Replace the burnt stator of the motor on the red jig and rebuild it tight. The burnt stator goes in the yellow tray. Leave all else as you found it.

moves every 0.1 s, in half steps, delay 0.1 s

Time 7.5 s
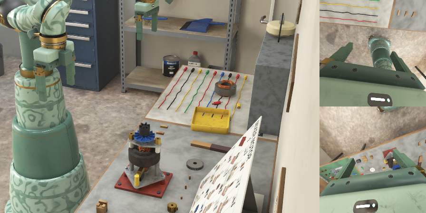C528 R432632510496600497541504591110e392594568 L490635648500600500456500410110e480556715

R476500485485482524500
R472496480485478528500e499500502
R467492477481474533500e500500503
R467484474479470539500e498500503
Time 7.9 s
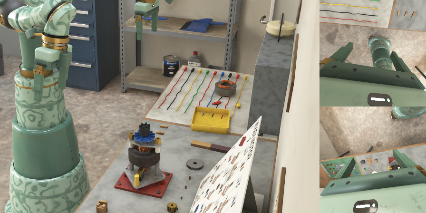C528 R428631507481597487527518595110e392594568 L490635648500600500456500410110e480556715

R465476473479466547500
R465466470477464553500
R466452469476462559500
R472438468474460565500e495504504
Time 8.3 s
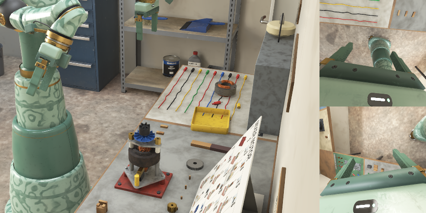C528 R420627501457583465494536593110e392594568 L490635648500600500456500410110e480556715

R478424469472460574500e491504499
R480408469472460588500e487506498
R487392474472460602500e479508495
R495374477470462626500e460512487
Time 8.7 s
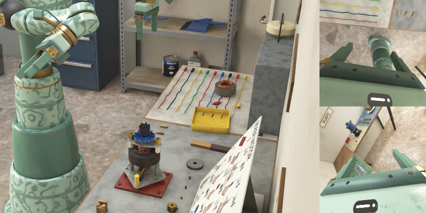C528 R415611495436543436447536577110e390595568 L490635648500600500456500410110e480556715

R509364484468468656500e436516477
R528376498466480687500e409518465
R554418517460498705500e385512455
R580472539447516713500e370500445
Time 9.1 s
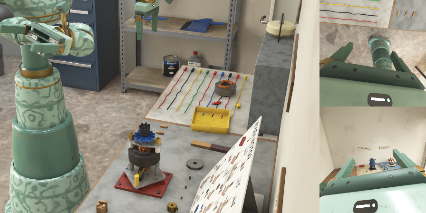C528 R419581492463448423432458561110e371599562 L490635648500600500456500410110e480556715

R599530568425528707500e372484439
R609572606395530686500e391472435
R613588656364522651500e426464431
R610572705342504599500e474464433
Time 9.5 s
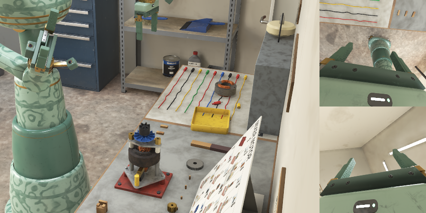C528 R438586506547422459514461591110e353596553 L489635648500600500456500410110e480556715

R593540735338486542500e519468435
R566510745346470496500e552470441
R532500736357458463500e569468444
R496506710368452444500e576464448
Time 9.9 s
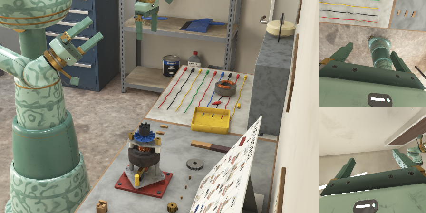C528 R458596553575448541511571570110e354590540 L490635648500600500456500410110e480556715

R466528677376448429500e575458450
R447548637385444421500e572454453
R437568593394440415500e567450454
R435580550402436413500e562446458
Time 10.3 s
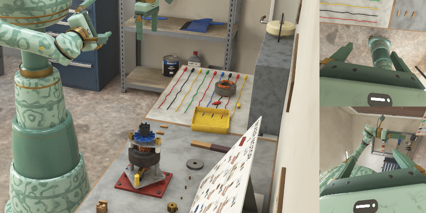C528 R453602592532487594543590498110e369582531 L490635648500600500456500410110e480556715

R441586510411432415500e555442463
R450586477420428419500e550442467
R461578451428426425500e544442470
R472568429434426431500e537444472
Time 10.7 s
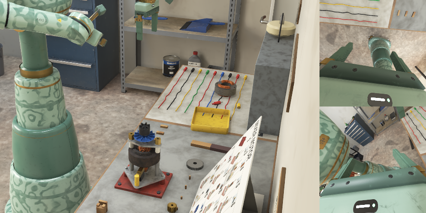C528 R441620596495544590592538487110e380571523 L490635648500600500456500410110e480556715

R484556415439426437500e531442473
R493544409445428446500e528446478
R500532407449432454500e523450482
R506522409453436462500e519452484
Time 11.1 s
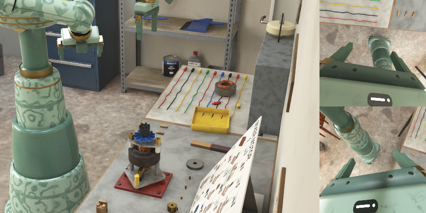C528 R437633580486582555595495532110e386560517 L490635648500600500456500410110e480556715

R511512415459440468500
R513504423464448475500
R511498432468454480500
R511494439473460483500
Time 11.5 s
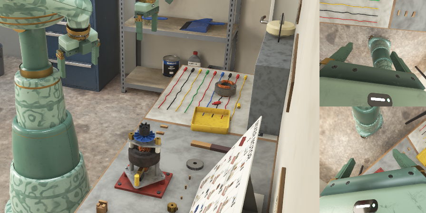C528 R439637561492597522569490572110e389551514 L490635648500600500456500410110e480556715

R512494452478468487500
R509494463483474490500
R506494475487482494500
R503496485492490497500
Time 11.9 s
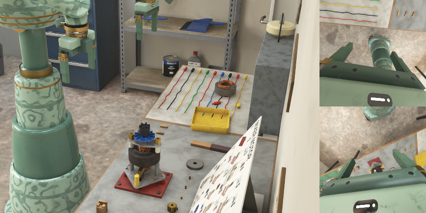C528 R442635550499600503546498589110e389545513 L490635648500600500456500410110e480556715

R502498494496496499500
hold
hold
hold
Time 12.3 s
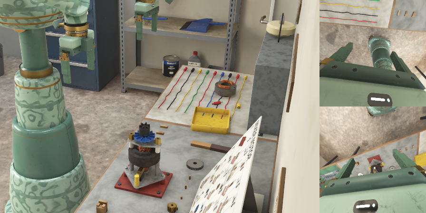C528 R442635548500600500543500590110e390545513 L490635648500600500456500410110e480556715

hold
R499498502 L500498500
hold
Re500500497 Le502504504
hold
Re498506496 L499498502e504508505
Re498506496 Le504508505
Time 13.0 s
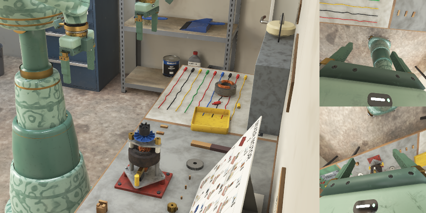C528 R442635549500600500543500590110e390545512 L490635648500600500456500410110e481557716

Re496510495 Le504512505
Re496508495 Le505510503
Re496510495 Le505512503
Re496512495 Le504512505
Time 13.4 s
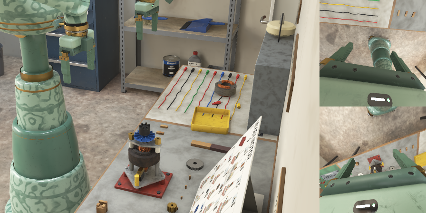C528 R442635549500600500543500590110e389547511 L490635648501600500456500410110e481559717

Re496512495 Le504514505
Re495514494 Le505516503
Re495516494 Le507516505
R500498500e495516494 Le507518505
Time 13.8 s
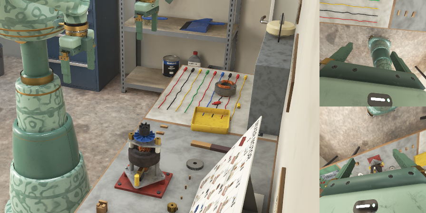C528 R442635549500600500543500590110e389550510 L490635648500600500456500410110e482562718

Re495516494 L498498499e507518505
Re495518494 Le507518505
Re495518494 Le507518505
Re495518494 Le507520505
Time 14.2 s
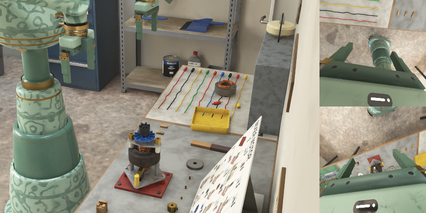C528 R442635548500600500543500590110e387555508 L490635648501600500456500410110e484567719

Re495520494 Le507520505
Re496520495 Le507520505
Re496520495 Le507518505
R500498500e496520495 Le508518503
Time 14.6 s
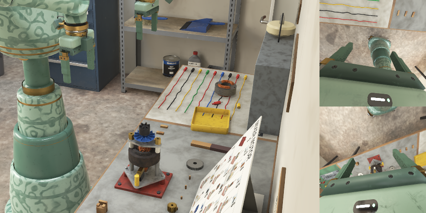C528 R442635548500600500543500590110e386558508 L490635648501600500456500410110e485570719

Re496522495 Le508520503
Re496524495 Le506522502
Re498520496 Le506518502
Re498520496 Le506516502
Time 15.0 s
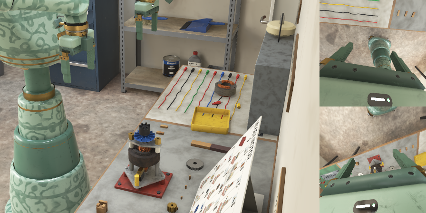C528 R442635548500600500543500590110e386563506 L490635648501600500456500410110e486574720

R499500502e498520496 L499500502e506518502
Re498520496 Le506518502
Re498522496 Le506518502
Re498522496 Le507516500
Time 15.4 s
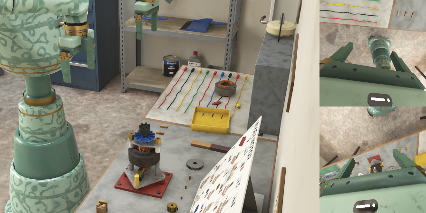C528 R442635549500600500543500590110e385567506 L490635648501600500456500410110e487578720

Re498522496 Le507518500
Re498524496 L497500500e507520500
Re500526497 Le507520500
Re500526497 Le507520500
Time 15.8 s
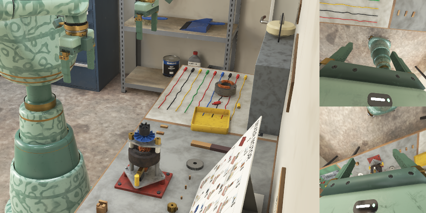C528 R442635548500600500543500590110e385573505 L490635648501600500457500410110e489583720

Re500526497 Le507520497
Re500522497 Le506516499
Re501520498 Le506514499
Re501522498 Le506516499
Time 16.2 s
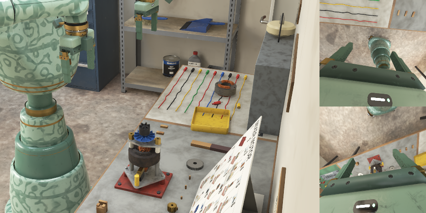C528 R442635548500600500543500590110e385578504 L490635648501600500456500410110e490586720

Re502524497 Le507518497
Re502524497 Le507518497
R499500502e502526497 Le507518497
Re504526498 L497500500499500502500e507518497
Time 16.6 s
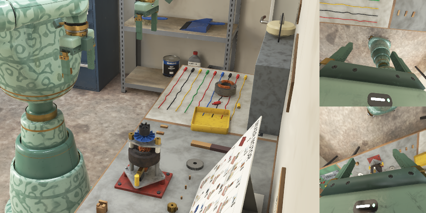C528 R442635548500600500543500590110e385582504 L490635648501600500457500410110e491589720

Re504524498 Le504516498
Re504520498 L500500500e505514496
Re504518498 Le505512496
Re504516498 Le503510495
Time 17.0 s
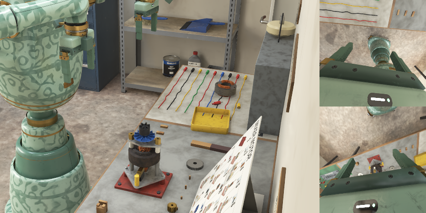C528 R442635548500600500543500590110e386587503 L490635648500600500457500410110e492593719

Re503514500 Le505510496
R500502500
Re501514498 L500502500e505508496
Le503510495
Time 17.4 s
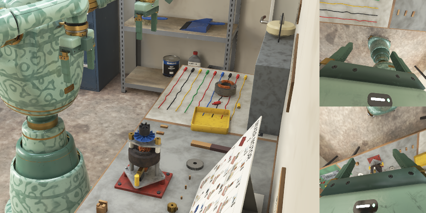C528 R442635548500600500543500590110e387590503 L490635648500600500457500410110e493595719

hold
R500500500e501508498 Le501504498
L499502502
hold
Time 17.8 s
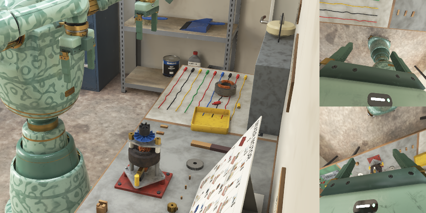C528 R442635548500600500543500590110e387592503 L490635648500600500457500410110e494596718

hold
hold
hold
hold
B501497501
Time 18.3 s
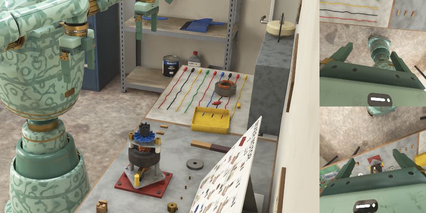C528 R442635548500600500543500590110e387592503 L490635648500600500457500410110e494596718

B504490502
B509481504
B513471506
B517463509
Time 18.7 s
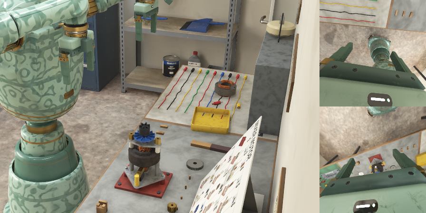C528 R442635543500600499543501590110e388592498 L489635643500600499457499410110e493597715

B520456510
L498498499 B523450511
B525445513
B526442514
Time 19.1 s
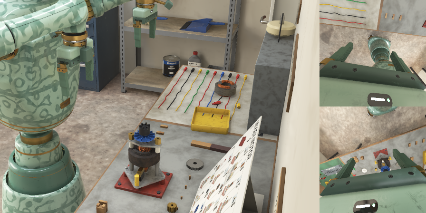C528 R446635520500600499539500592110e393592472 L489635622500600500461500408110e490596692

B527441513
B528440513
B528441514
B526443513
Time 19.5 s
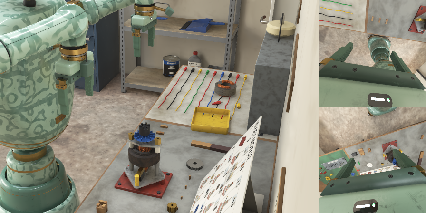C528 R450635498500600500536500593110e398592452 L489635601500600500464500407110e488596674

B524447512
B521453511
B518460509
R499498504500500500500 B515467507
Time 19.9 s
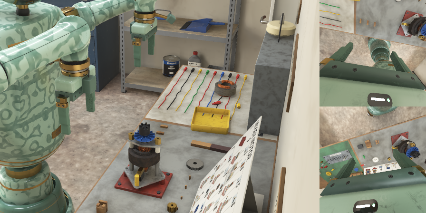C528 R454635476500600500533500595110e404592427 L490635580500600500467500406110e486596653

B511475506
B507484504
hold
hold
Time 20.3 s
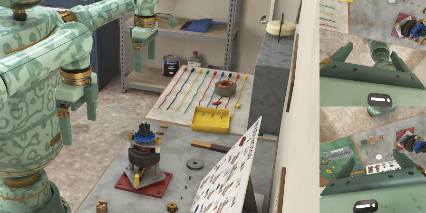C528 R456635467500600500531500595110e408592415 L491635571500600500469500405110e485596643

hold
hold
hold
hold
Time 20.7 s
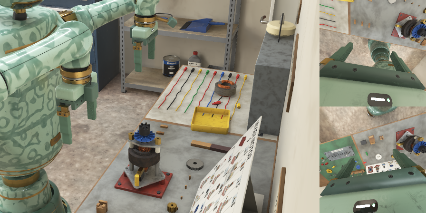C528 R456635468500600500531500595110e408592415 L491635572500600500469500405110e485596643

hold
R504508505503508507500 L500502490
R507520510507520515500 L499506474500500500460
R514538518513536526500 L502512452500500500460
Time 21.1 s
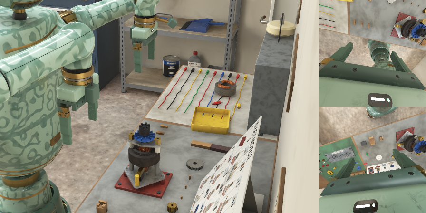C528 R457636468497600501535500594110e409592415 L490635571500600500469500405107e486596642

R523550526521550537500 L504516432500500500460
R530560534529560542500 L503520409500498500476
R535562537534564541500 L504522395
R537562538541566536500 L503524389e534510394
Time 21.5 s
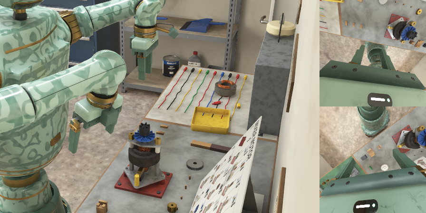C528 R462647474474594524568500574110e418600417 L491639555500600500469500405046e492595629

R540560541545566530500 L503526389e527520392
R543560543550566526500 L501524388e519520393
R547560541552568520500 L502524394
R551556536555568512500 L502520411498498499500
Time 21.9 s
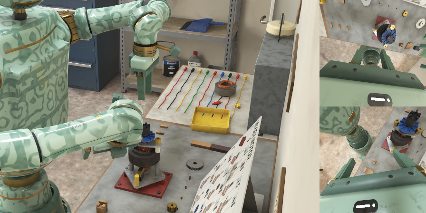C528 R473662484479569570596501528110e418624416 L492645529500600501469501405046e498599600

R551552536555566505500 L500516431
R548544532553564498500 L499516453
R544534524548560495500 L501518471
R534530524533542494500 L502518487
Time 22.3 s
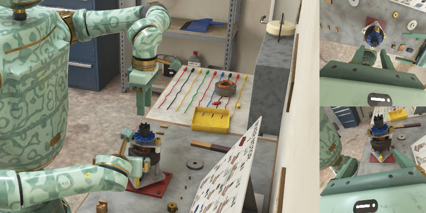C528 R482671490511541591599501487110e410637416 L492649518500600501470500405046e498600590

R525528530516520494500 L499518494
R518520533505508496500 L500512500
R512512528
R504504518
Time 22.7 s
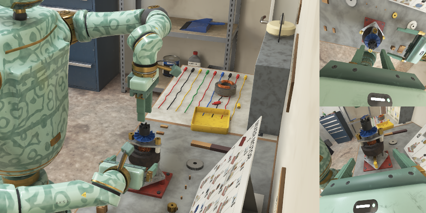C528 R487677496525530592596501473110e406647419 L492652517500600500470500405046e498603589

hold
hold
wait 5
R497498500
hold
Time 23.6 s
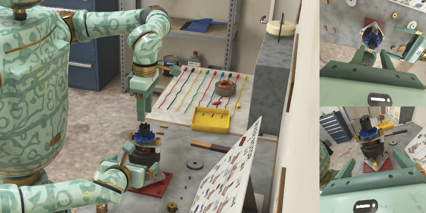C528 R487677497526530592596500473110e408648419 L492652517500600500470500405046e498603589

hold
hold
R503502510e509496501 L500508500
R505506521 L499520502
R509510536 L499532502
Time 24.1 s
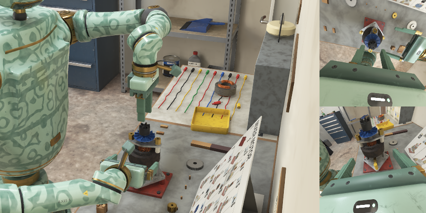C528 R487677499526530592596500473110e409647420 L492653517500600500470500405046e498604589

R510514549 L499536502e504536501
R512516552 L499536502e503534502
R513516554 L499532502
R512514552 L499526502
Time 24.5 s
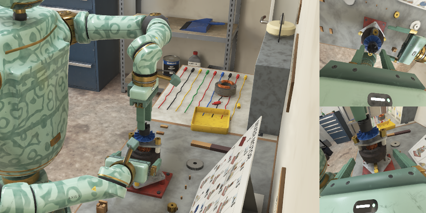C528 R490680507525530592596500473110e413650423 L492660517500600500470500405046e499609589

R510514551 L500520500
R508512540 L500512500
R505508528
R502504514
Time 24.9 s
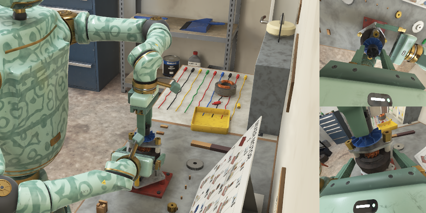C528 R492683518525530592596500473110e419653428 L492665517500600500470500405046e499612589

L497498500
hold
hold
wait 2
R499498502500500500464 L497498500499500502466
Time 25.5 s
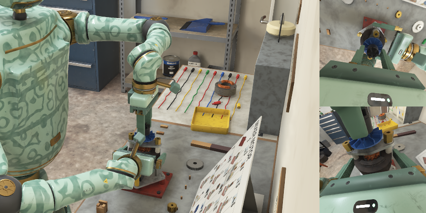C528 R493684519526530592596500473110e420654429 L492665517500600500470500405046e499612589

hold
L500498500500500500500
hold
R497500500
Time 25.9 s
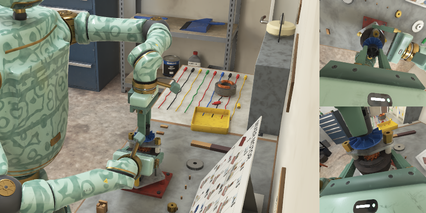C528 R493684519526530592596500473095e420654429 L492664517499600500470499405031e499612589

R497502500 L499488502
R497506500 L499476502
L500464500
R498508499 L499452502
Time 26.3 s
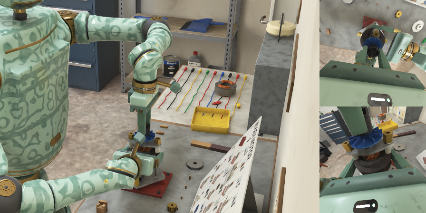C528 R493684519526529592596500473095e420654429 L492662517500600499470499405031e499609589

L501464506
L507472510500504500500
L515486520500520500500
L525504535500538500500e507528532
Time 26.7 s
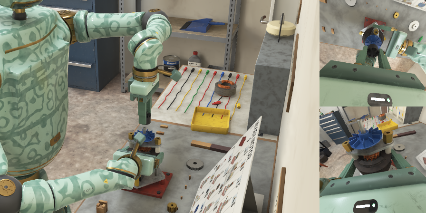C528 R493684519526529592596500473095e420654429 L493655518500600499469499405031e499605590

L538520554500558500500e507550552
L551530573501574498500e504560567
L559534586501584498500e498566575
L565538592501592498500e492570577
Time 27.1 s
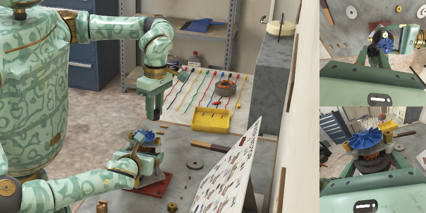C528 R493684519526529592596500473095e420654429 L502659531500600499428499430031e500618605

L566540593501594498500e485568573
L566542593501596498500e478566565
L559546583501598498500e475570549
L551554570501594498500
